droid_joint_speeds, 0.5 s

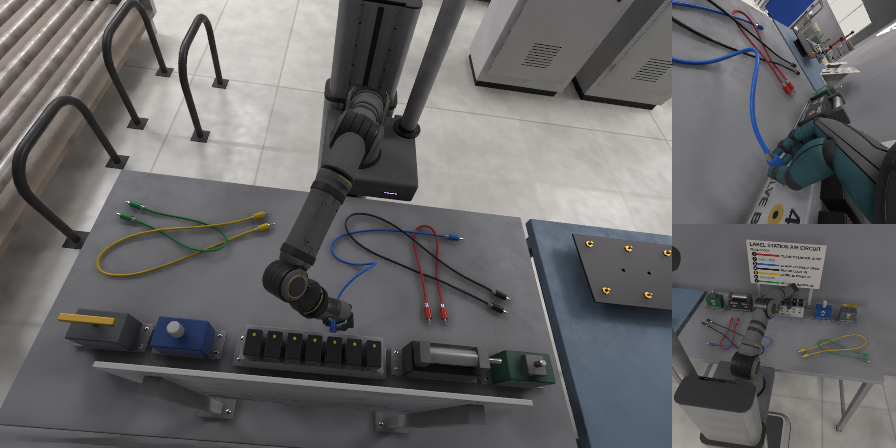R joints 8 56 -14 56 50 79 -125, 590 -32 56, 15 0 -99, -2 100 0, 10, tips 12 28 104, 19 50 105, 4 50 105. Torso joints 538. Base. Camera 804 -96 825, -52 6 -85, -7 99 11

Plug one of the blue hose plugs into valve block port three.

[0.03, 0.14, 0.01, -0.24, 0.00, 0.06, 0.08, 1.00, 0.000, 0.000, 0.000, 0.000, 0.000, 0.000, 0.000, 0.000, 0.000, 0.000, 0.000, 0.000, 0.000]
